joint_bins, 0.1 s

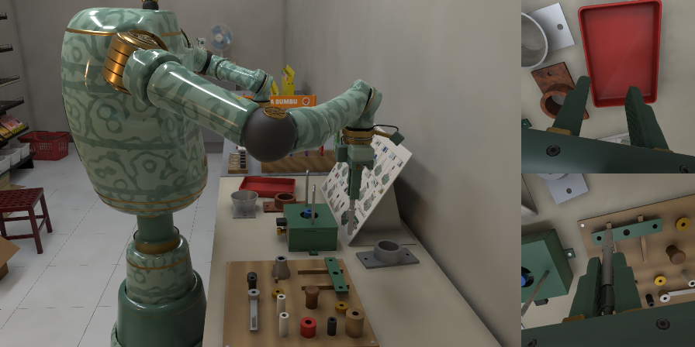R joints 69 36 -70 90 110 -117 -91, 496 -200 1041, 0 0 -100, 1 -100 0, 11. L joints 35 75 -53 130 97 -100 53, 307 331 999, 1 0 -100, 49 87 0, 36. Torso joints 452. Base. Camera 242 -1132 1431, 4 94 -34, 100 -4 0

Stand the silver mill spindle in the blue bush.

129 119 123 131 127 129 140 0 128 128 128 128 128 128 128 82 128 128 128 128
